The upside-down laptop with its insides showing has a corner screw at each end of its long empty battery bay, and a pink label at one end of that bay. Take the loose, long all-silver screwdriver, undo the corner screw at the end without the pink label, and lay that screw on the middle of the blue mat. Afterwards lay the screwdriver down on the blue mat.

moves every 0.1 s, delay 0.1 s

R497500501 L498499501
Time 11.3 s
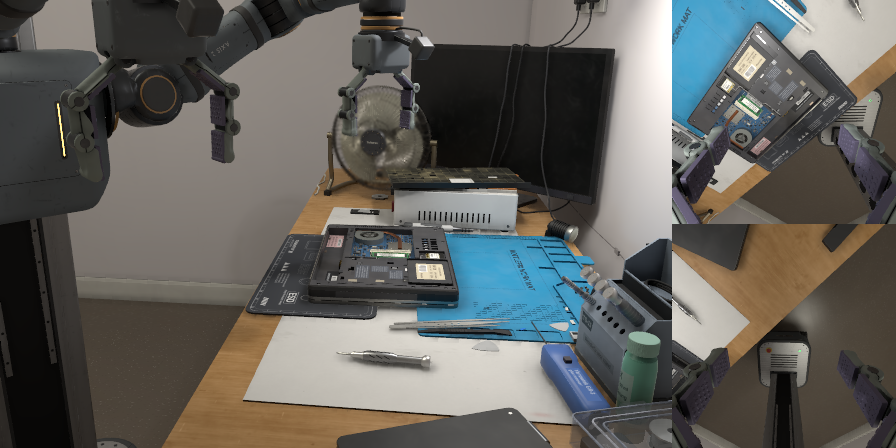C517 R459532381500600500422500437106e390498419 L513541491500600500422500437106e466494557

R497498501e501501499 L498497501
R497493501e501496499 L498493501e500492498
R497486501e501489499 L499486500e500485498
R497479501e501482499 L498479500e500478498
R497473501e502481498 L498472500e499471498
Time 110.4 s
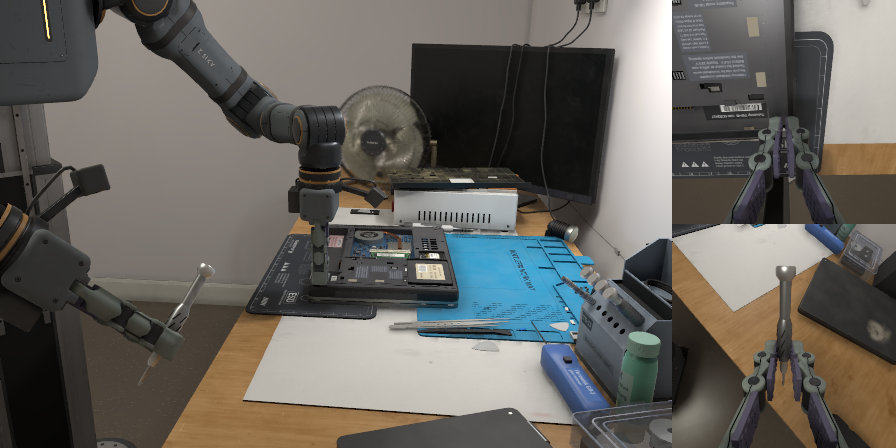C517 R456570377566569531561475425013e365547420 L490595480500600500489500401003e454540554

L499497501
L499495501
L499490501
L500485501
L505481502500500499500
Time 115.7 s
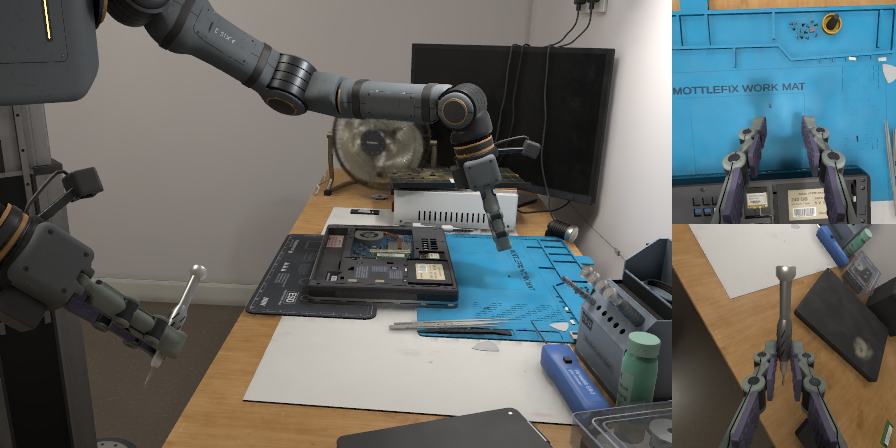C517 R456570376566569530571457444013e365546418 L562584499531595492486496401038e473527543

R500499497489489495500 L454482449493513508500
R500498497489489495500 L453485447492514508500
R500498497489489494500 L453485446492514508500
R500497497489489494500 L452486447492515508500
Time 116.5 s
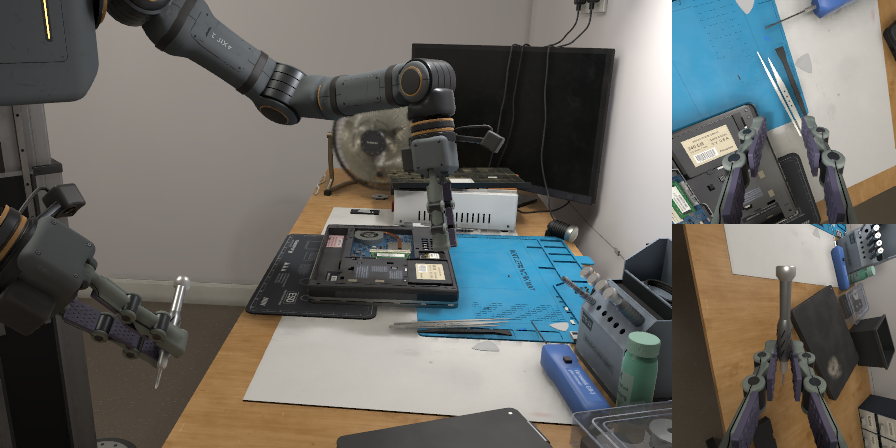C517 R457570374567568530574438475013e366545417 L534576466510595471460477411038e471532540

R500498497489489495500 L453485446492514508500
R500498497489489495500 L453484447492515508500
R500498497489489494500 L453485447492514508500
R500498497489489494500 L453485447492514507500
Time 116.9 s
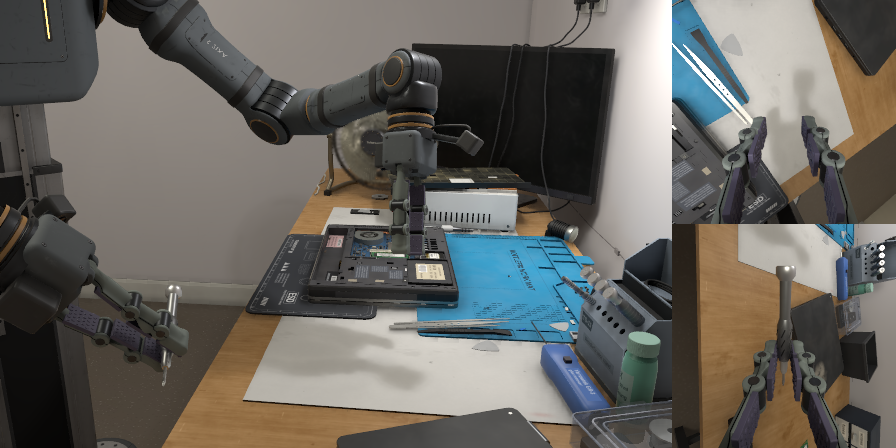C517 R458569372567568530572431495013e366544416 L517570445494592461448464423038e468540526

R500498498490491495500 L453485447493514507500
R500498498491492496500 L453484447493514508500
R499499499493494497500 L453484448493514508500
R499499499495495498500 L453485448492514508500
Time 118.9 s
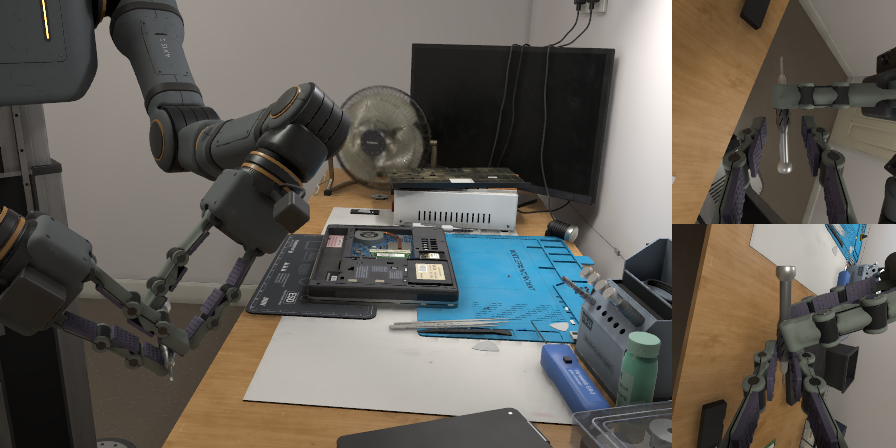C517 R458569371567568529568427513013e367544415 L459567381447571454433432470038e442541472

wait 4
L500499502
hold
hold
hold
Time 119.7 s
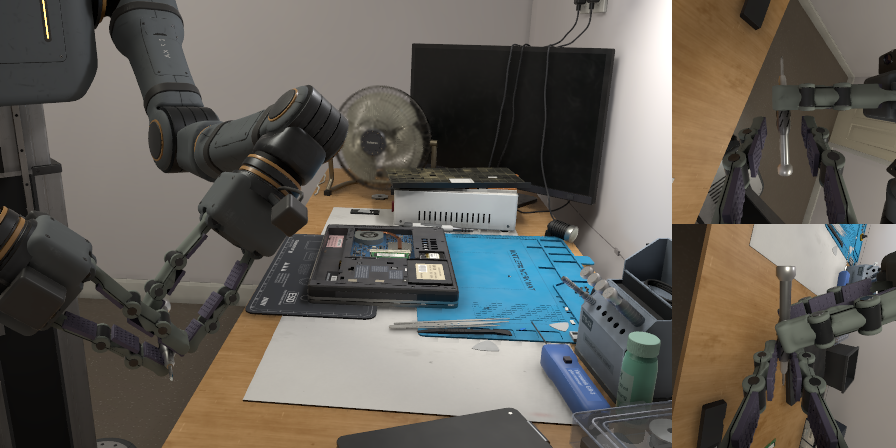C517 R458569371567568529568427513013e367544415 L459567381447571454433432470038e442541472

L499499501500500500462
hold
hold
hold
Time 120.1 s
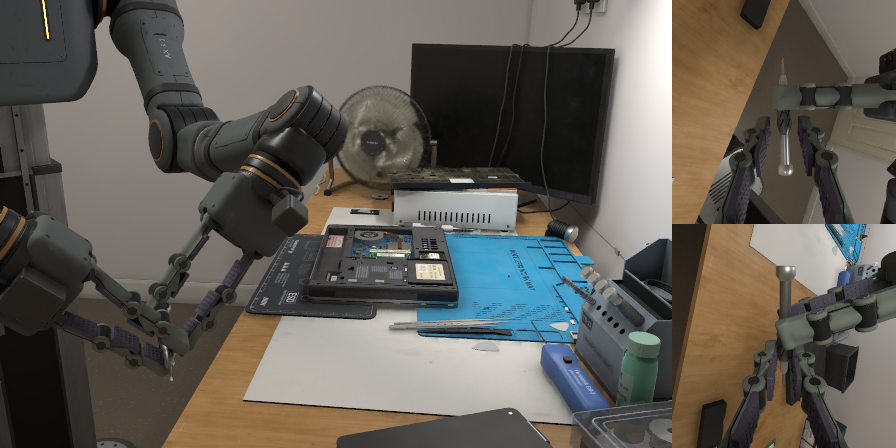C517 R458569371567568529568427513013e367544415 L459567381447571454433432470024e442541472

hold
hold
hold
hold
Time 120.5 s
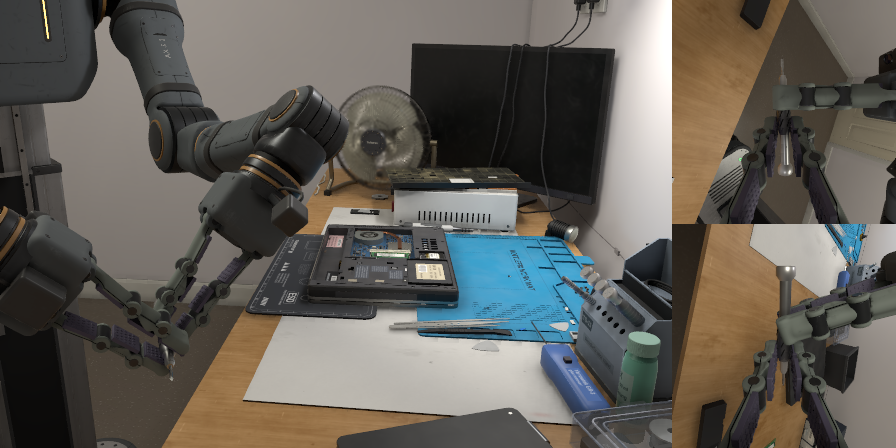C517 R458569371567568529567427513013e367544415 L459567381447571454433432470013e442541472

R499499501500500500523
hold
hold
hold
hold
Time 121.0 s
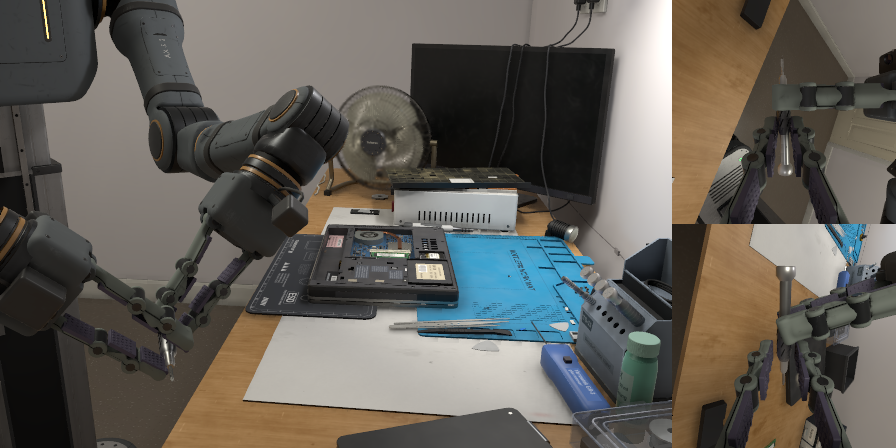C517 R458569371567568529567427513036e367544415 L459567381447571454433432470013e442541472

hold
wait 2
R496495500 L503502504
R492491498 L509505508500499499500
R485484495 L518508515502497498500
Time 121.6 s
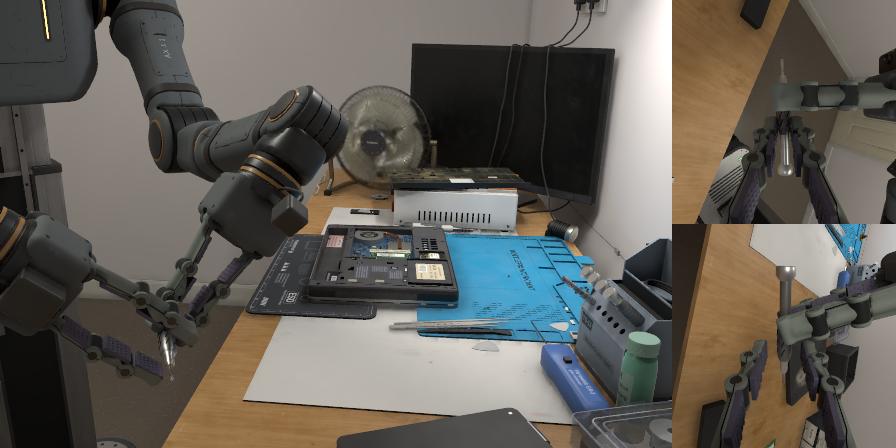C517 R458569371567568529567427513036e366544415 L460568381447572454433432470013e442541473

R480480493 L526510523503494497500
R476476491 L534511532505491495500
R476475491 L540510540506489494500
R480478492 L545508546506487493500
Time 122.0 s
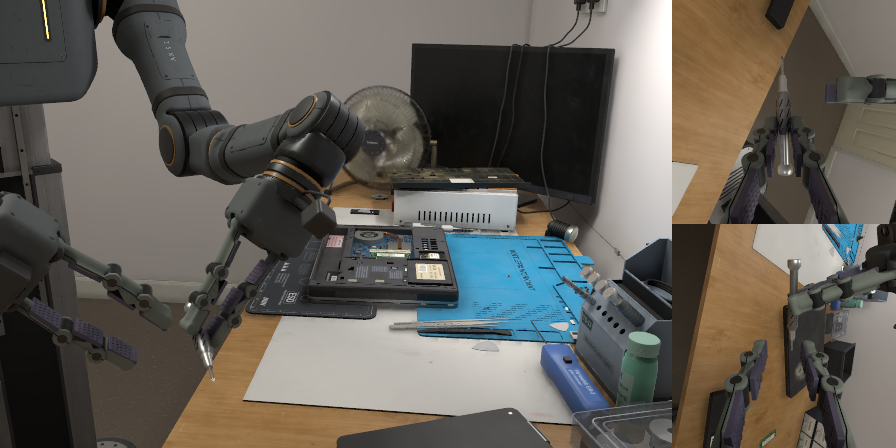C517 R451563368567568529568427513036e362545412 L469571389453575453433436463013e446544480

R485484495 L547507549507486492500
R491490498 L547507550508486492500
L548506549508486492500
R498498500 L548506549508486492500
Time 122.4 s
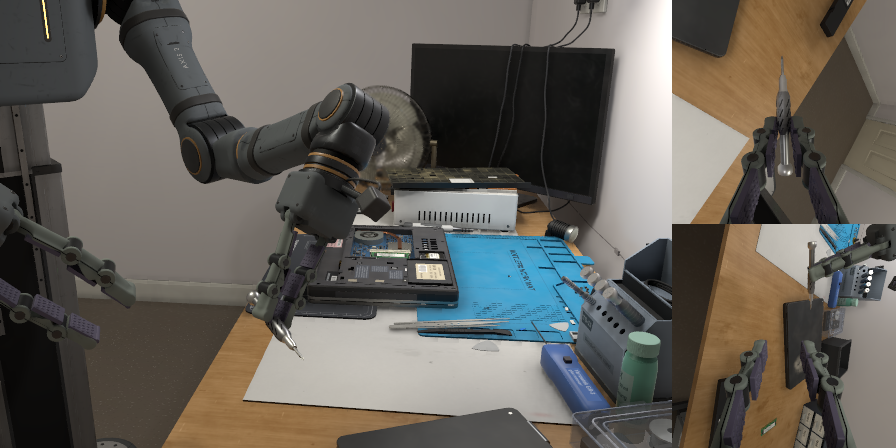C517 R446557366567568529568427513036e360544410 L485574405468582453435445447013e452548493

L548506549508485492500
L547506550508485492500
L547506550508485492500
L547506550508486492500
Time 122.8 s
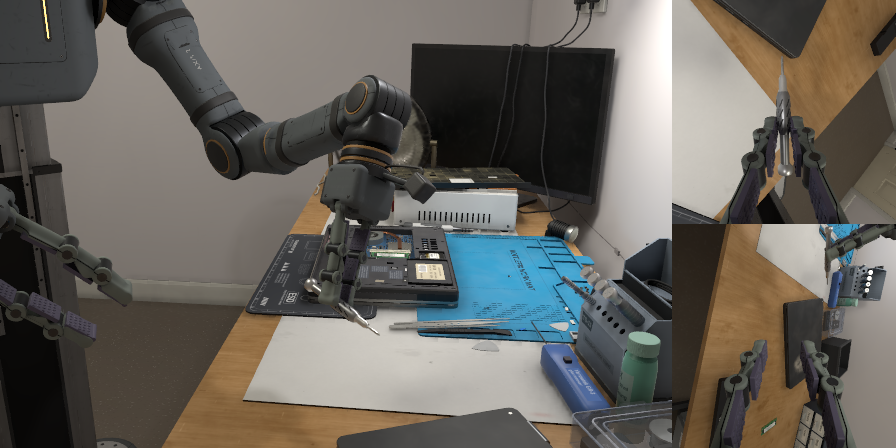C517 R446557366567568529568427513036e360544410 L501577421483589457441456432013e458548506

L547506550508486492500
L547505550508485491500
L547505550508485491500
L547505550508485491500
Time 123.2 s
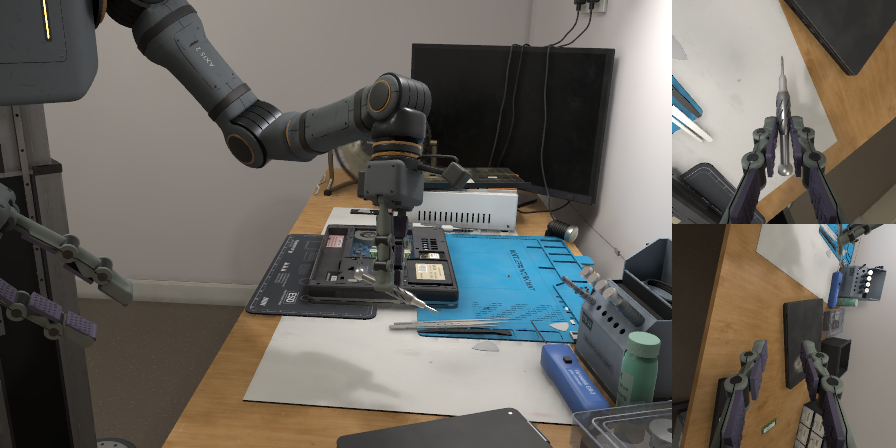C517 R446557366567568529568427513036e360544410 L517579438498593464450468419013e464544517

L547505550508486491500
L546505550508485492500
L546505550508485491500
L546505550508485491500
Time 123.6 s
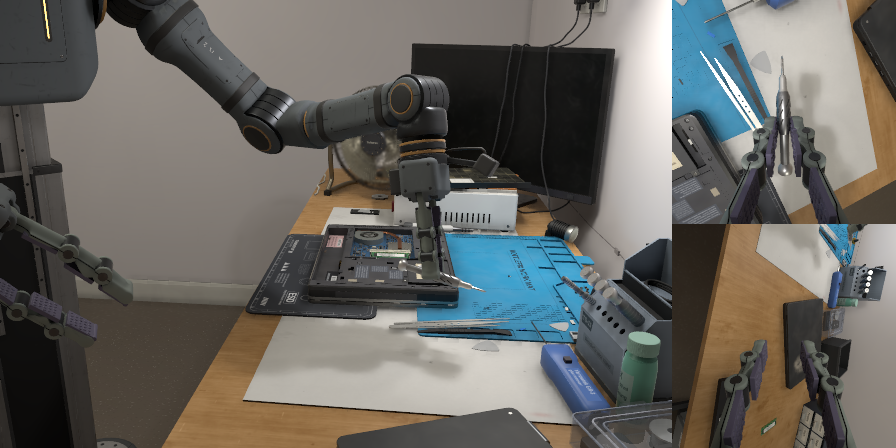C517 R447557366567568529568427513036e360544410 L534581455512596473462480410013e468540526

L546505551508485491500
L546505550508485492500
L545505549508486492500
L541508545507487492500
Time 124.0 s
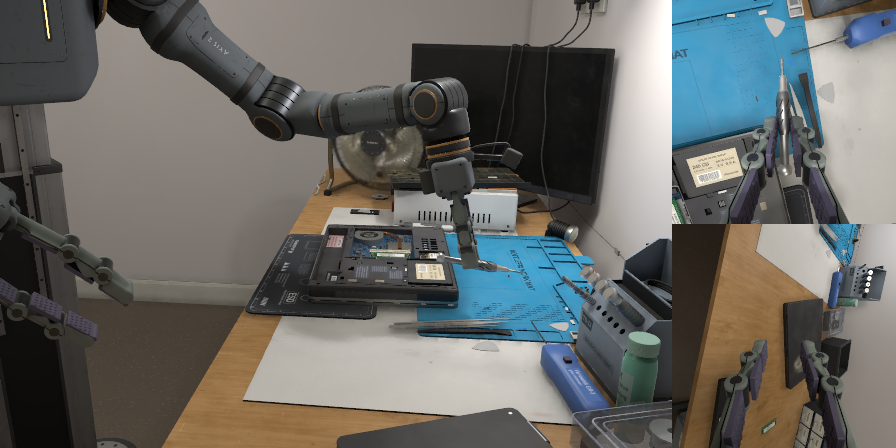C517 R447557366567568529568427513036e360544410 L550583472525596485477491403013e471535530

L535513539506489493500
L526520529505491494500
L517526520504494496500
L509529510
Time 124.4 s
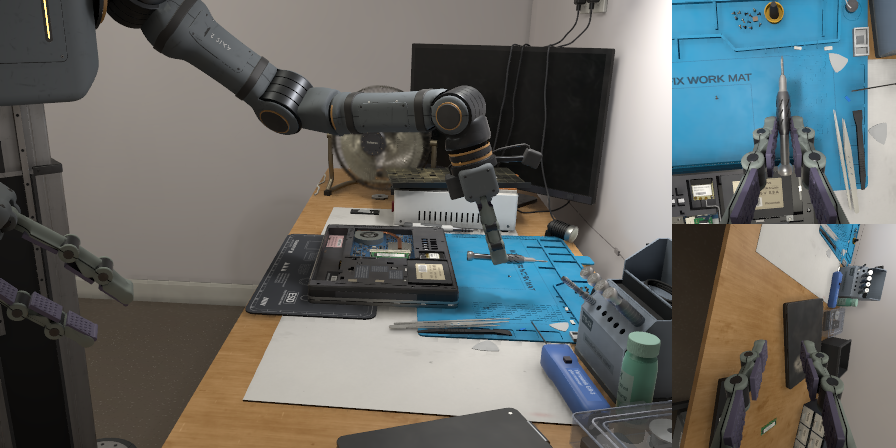C517 R447557366567568529568427513036e360544410 L562589484532594495489499401013e472534528

L503528504
L499523500
L497516499
L497508499
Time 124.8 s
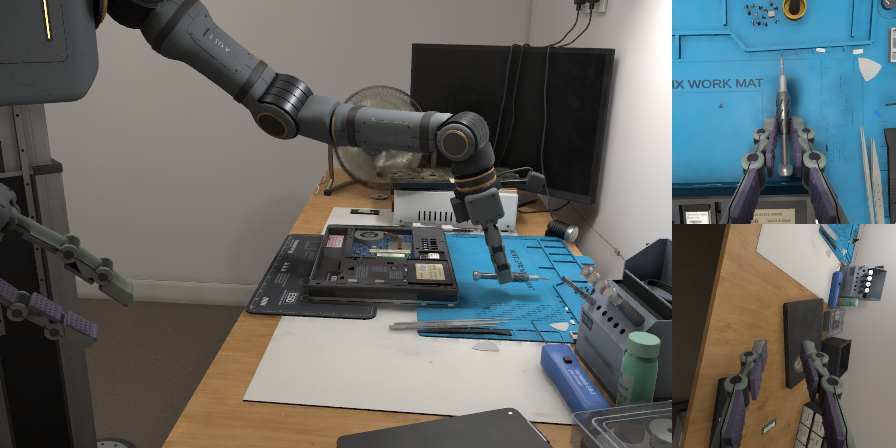C517 R447557366567568529568428513036e360544410 L564598486534594497491500400013e472536525

hold
hold
hold
hold
hold
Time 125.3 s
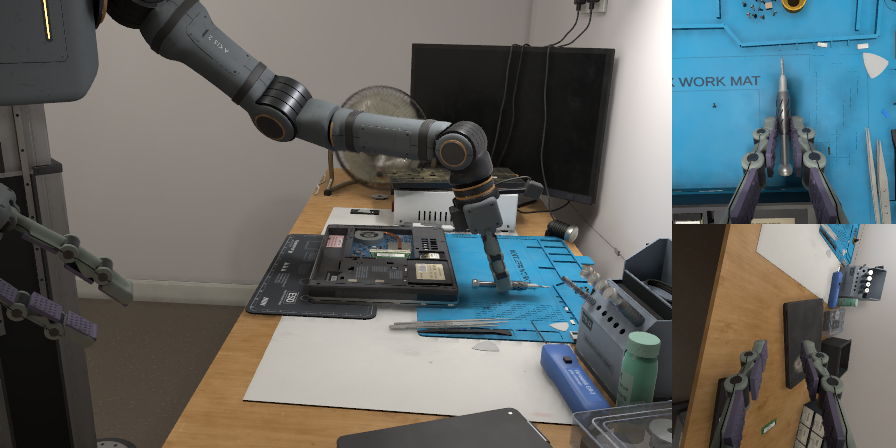C517 R447557366567568529568428513036e360544410 L563600486534594497491500400013e471536524

hold
R498499500 L498497499
hold
hold
L498498500
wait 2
L499500500
L499502500
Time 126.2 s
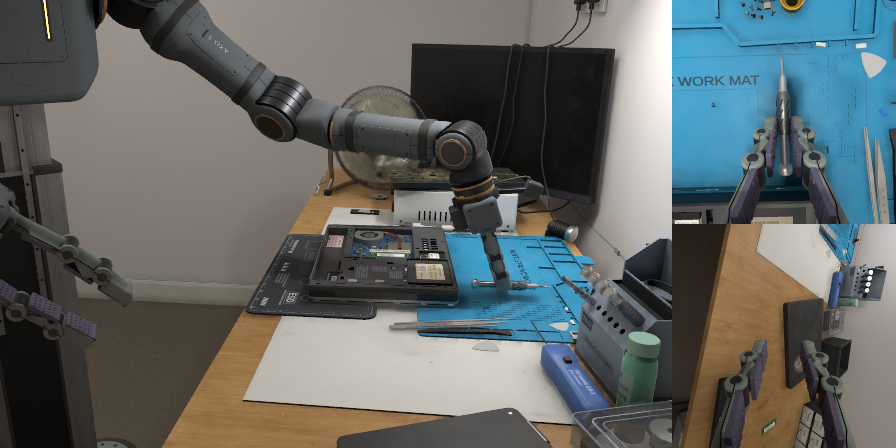C517 R446557366567568529568428513036e360544410 L563599486534594497491500400013e471536524

L498505500
L498506500
L498506501
hold
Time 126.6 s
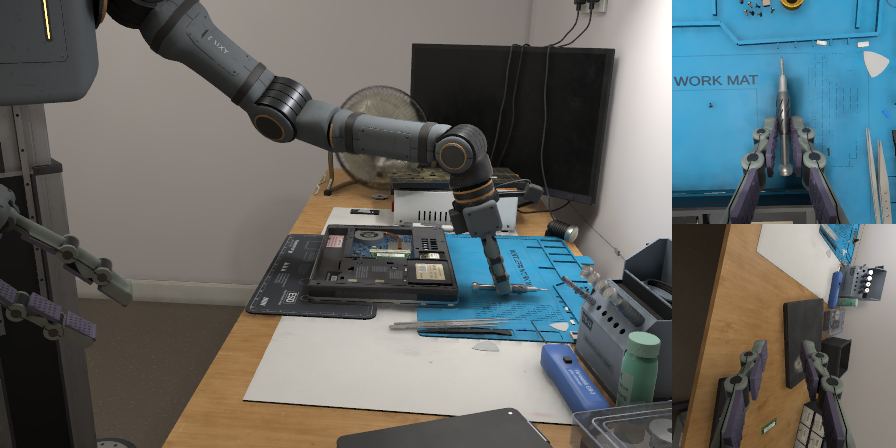C517 R446557366567568529568428513036e360544410 L563602486534594497491500400013e471537523

L499501500
hold
hold
hold
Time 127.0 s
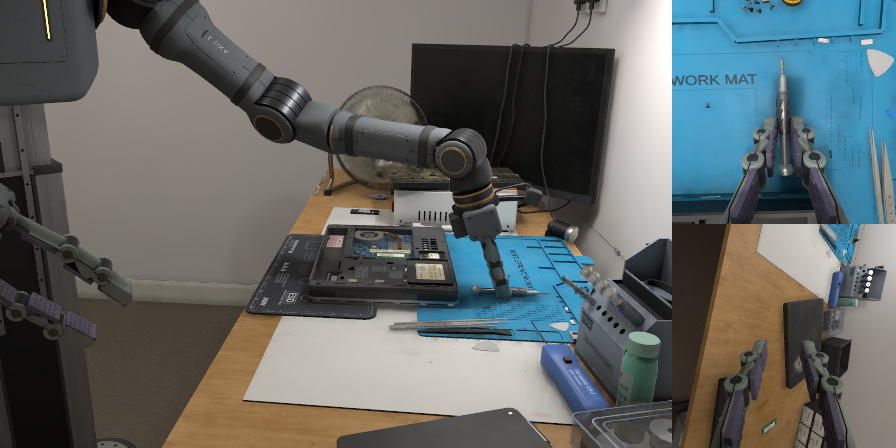C517 R446557366567568529568427513036e360544410 L563602486534594497491500400013e471537523

hold
hold
L498499501
L498500501
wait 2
L498500501500500500515
R499499500
hold
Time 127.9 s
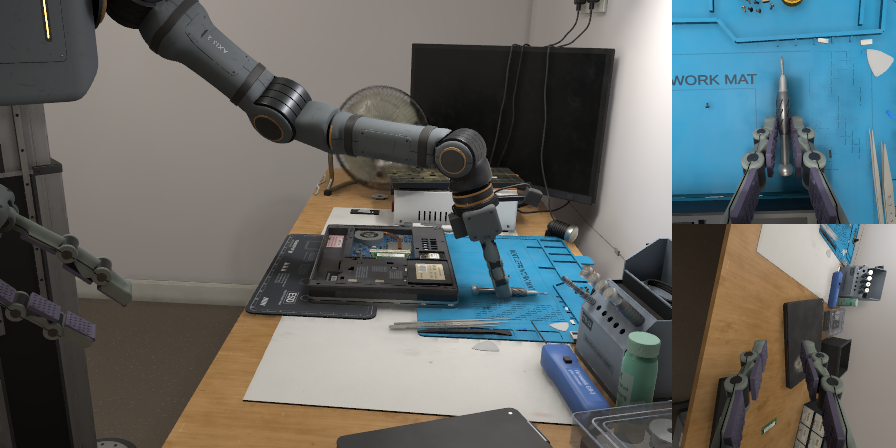C517 R446557366567568529568427513036e360544410 L563602486534594497491500400014e471537523

hold
hold
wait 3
L499496500
L498491500
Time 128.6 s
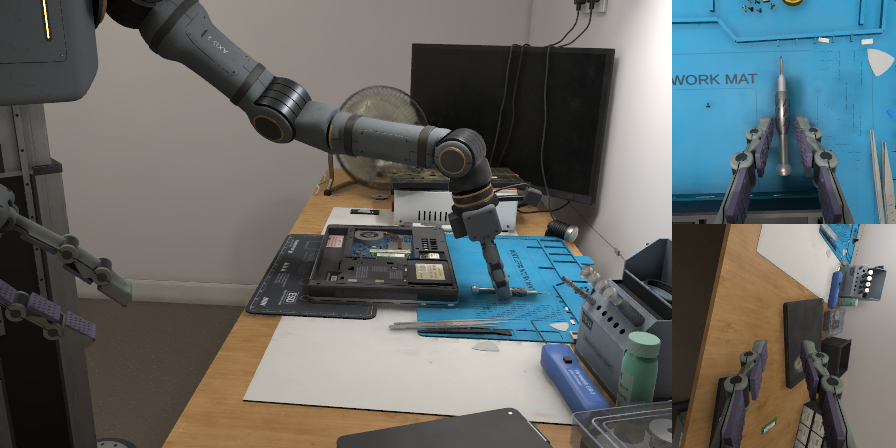C517 R446557366567568529568427513036e360544410 L563602486534594497491500400027e471537523

L497482500
L494473501
L489463502
L484456503
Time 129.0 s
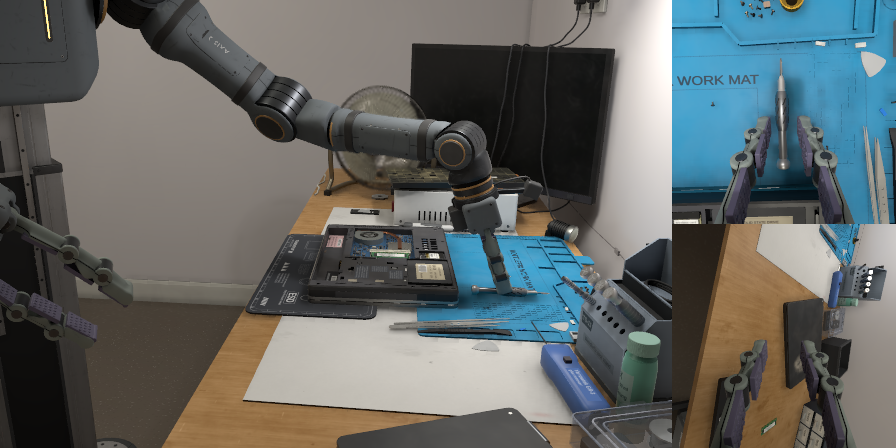C517 R447557366567568529568428513036e360544410 L562597486534594497491500400028e471536528

L479453502
L477456502
L479465502
L484475502
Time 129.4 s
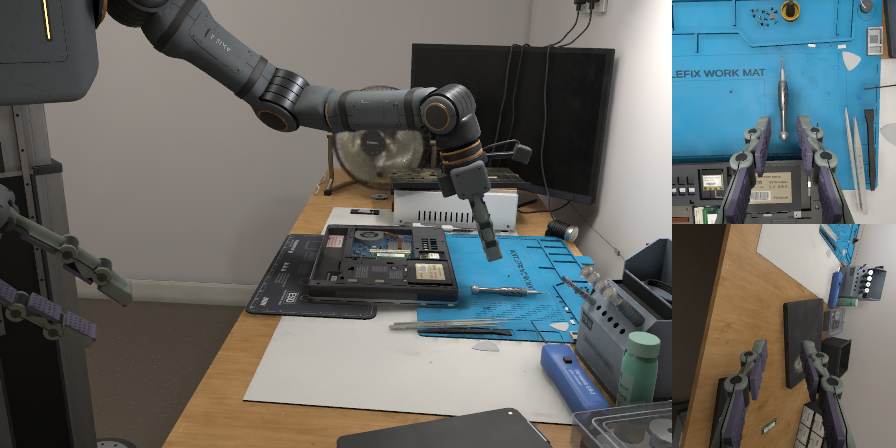C517 R446557366567568529568427513036e360544410 L556582486535594497491500400028e471532539

L490485501
hold
hold
hold
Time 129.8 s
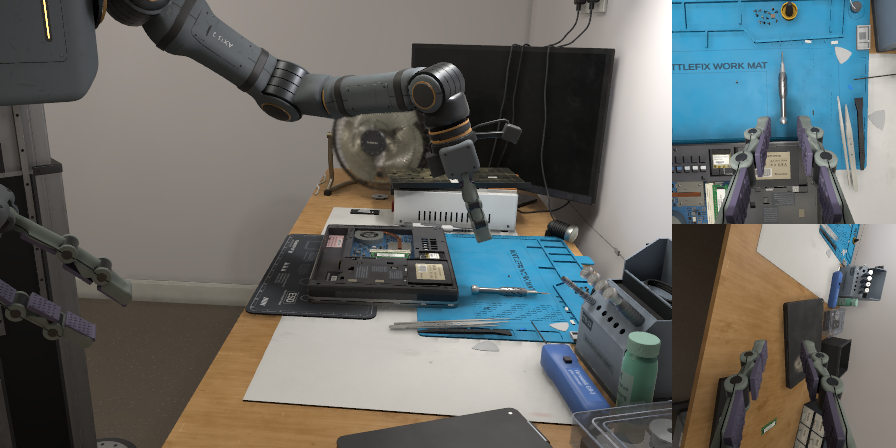C517 R446557366567568529568427513036e360544410 L553578487534594497491500400028e472530541

hold
hold
L499498501
hold
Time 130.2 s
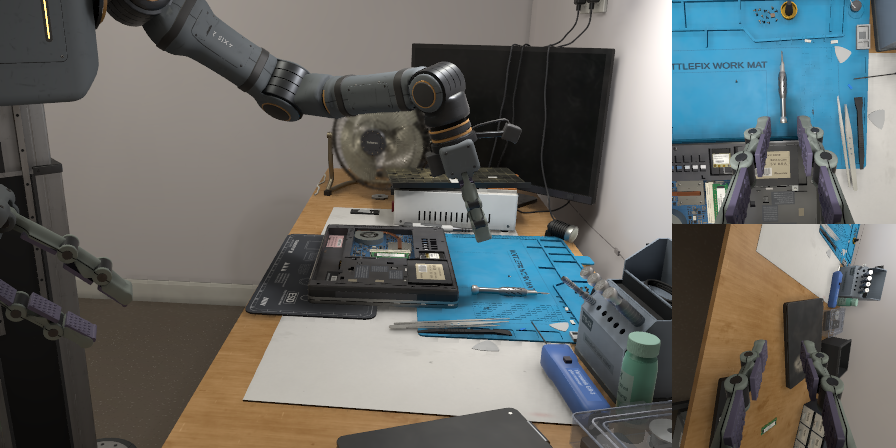C517 R446557366567568529568427513036e360544410 L553578487534594497491500400028e472530541

L499498501
hold
hold
hold
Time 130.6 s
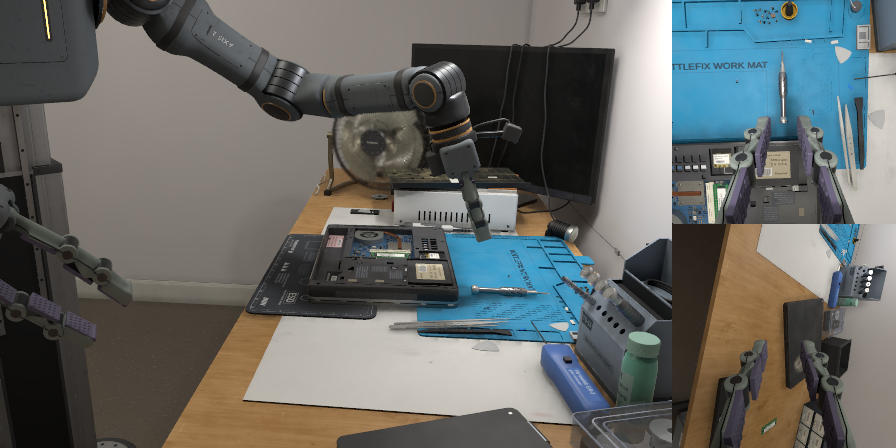C517 R446557366567568529568428513036e360544410 L553578487534594497491500400028e472530541

done
